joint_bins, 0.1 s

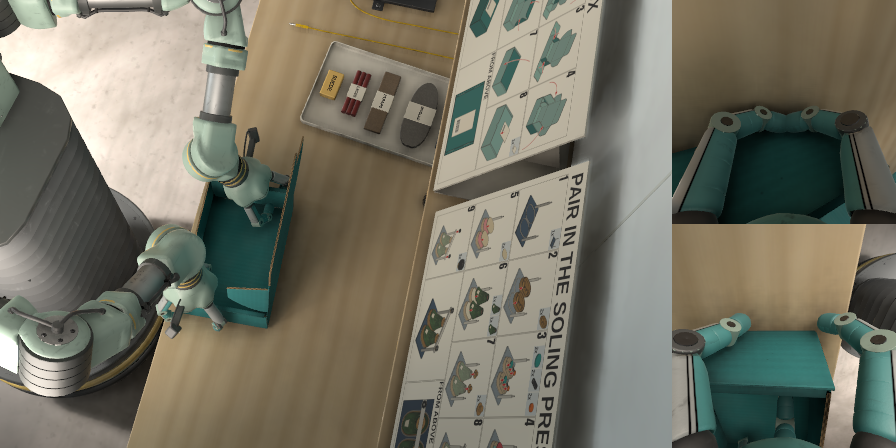R joints 97 12 -124 98 -116 74 91, 485 -67 21, 11 -11 -99, -91 39 -14, 72, tips 0 -45 147, 39 23 147, -36 23 145. L joints 90 30 -123 108 -151 79 110, 532 188 5, 40 16 -90, 69 59 41, 4, tips 0 8 133, 4 -1 134, -17 -8 129. Torso joints 339. Base. Camera 804 -390 1593, -8 34 -94, 94 33 4

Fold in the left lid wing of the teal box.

128 128 128 128 128 128 128 136 128 128 128 128 128 128 128 128 128 129 128 128 129 129 129 128 85 128 139 131 145 118 133 116 121 134 128 128 128 128
